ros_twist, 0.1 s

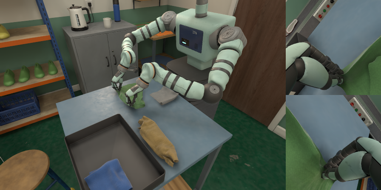R 568 -94 14, -3 0 -100, 100 7 -3, 0, tips 13 31 106, 17 43 106, 5 43 106. L 578 97 39, 3 -1 -100, -100 7 -3, 0, tips 11 -32 105, 18 -42 105, 4 -41 105. Base. Camera 858 672 576, -41 -68 -60, -85 52 -1

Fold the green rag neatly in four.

right_twist: {linear: {x: 0.006, y: 0.001, z: 0.000}, angular: {x: 0.00, y: 0.00, z: 0.00}}
right_gripper: {position: 0.000}
right_thumb: {thumb_x: 0.000, thumb_y: 0.000, thumb_z: 0.000}
right_index: {index_x: 0.000, index_y: 0.000, index_z: 0.000}
right_middle: {middle_x: 0.000, middle_y: 0.000, middle_z: 0.000}
left_twist: {linear: {x: 0.000, y: 0.000, z: 0.000}, angular: {x: 0.00, y: 0.00, z: 0.00}}
left_gripper: {position: 0.000}
left_thumb: {thumb_x: 0.000, thumb_y: 0.000, thumb_z: 0.000}
left_index: {index_x: 0.000, index_y: 0.000, index_z: 0.000}
left_middle: {middle_x: 0.000, middle_y: 0.000, middle_z: 0.000}
cmd_vel: {linear: {x: 0.000, y: 0.000}, angular: {z: 0.00}}
